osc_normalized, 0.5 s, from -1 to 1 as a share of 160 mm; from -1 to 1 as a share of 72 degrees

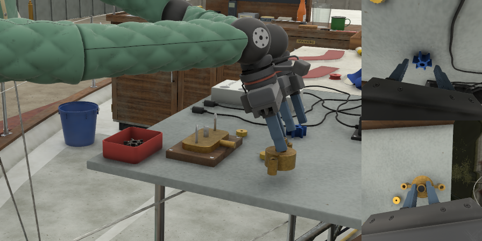R 935 -116 79, 37 3 -93, 9 -100 0, 23. L 927 180 34, 39 -9 -92, 24 97 0, 66. Camera 1072 -1118 424, -31 90 -29, 94 33 2

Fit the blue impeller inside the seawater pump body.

[0.000, 0.000, 0.000, 0.000, 0.000, 0.000, 1.00, 0.002, -0.002, -0.100, 0.000, 0.000, 0.000, -0.20]
